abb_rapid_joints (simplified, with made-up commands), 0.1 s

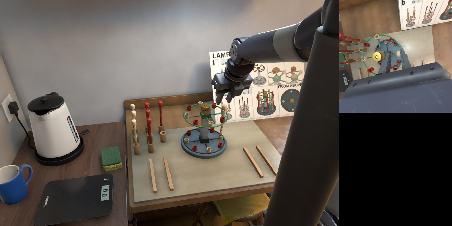R joints -23 20 92 0 42 -1, 514 194 196, 40 17 -90, 41 -91 1, 27. Torso joints 472. Base. Camera -265 261 623, 84 13 -53, 14 -99 -2
MoveAbsJ [-23.1,19.8,92.1,-0.2,42.1,-1.3], v10, fine, tool0;
g_MoveTo 27.0;
Set_torso [472.0];
Set_base [0.0,0.0,0.0];

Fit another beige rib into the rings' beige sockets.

MoveAbsJ [-27.3,19.5,88.5,0.0,46.9,-1.7], v300, fine, tool0;
